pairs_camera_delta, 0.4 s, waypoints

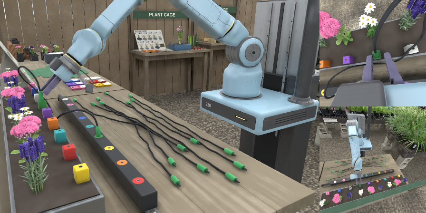R -337 -48 837, -62 77 -14, -50 -25 83, 24. Base. Camera 352, 0 -95 -30

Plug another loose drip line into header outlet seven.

position x=+45 y=-67 z=+14 rotation rx=+10.3 ry=-10.6 rz=-4.3 | base forward=+0 left=+0 turn_left=+0.0
